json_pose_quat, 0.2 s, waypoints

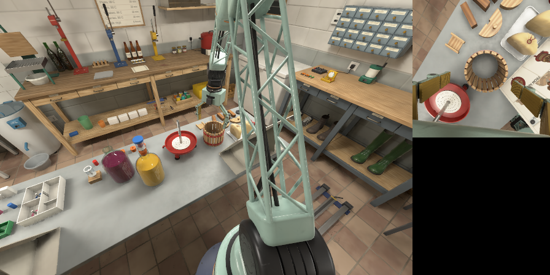R 731 -268 939, -2 7 -100, -86 -51 -1, 176. Camera 51 169 1588, 62 -36 -70, -50 -86 0
{"arm": {"position": [0.731, -0.268, 0.939], "rotation": [0.023, -0.869, 0.493, 0.026], "gripper": 0.176}}

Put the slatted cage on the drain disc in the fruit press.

{"arm": {"position": [0.729, -0.285, 0.932], "rotation": [0.003, -0.867, 0.499, 0.005]}}
